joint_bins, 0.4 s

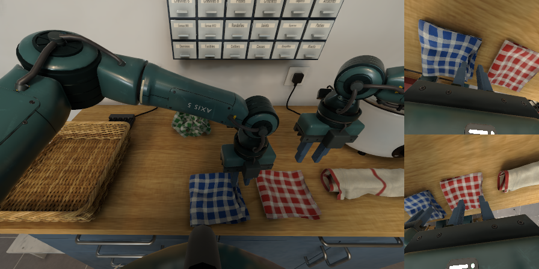R joints 111 63 -108 117 -81 86 -127, 398 -268 1025, 0 0 -100, -1 -100 0, 33. L joints 103 -4 -108 91 -77 72 -84, 368 -100 965, 1 0 -100, 9 -100 0, 24. Torso joints 423. Base. Head 0 42. Camera 113 0 1358, 74 0 -67, 0 -100 0

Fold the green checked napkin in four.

128 128 128 128 128 128 128 76 139 154 135 146 134 138 114 57 128 128 128 128 128 128
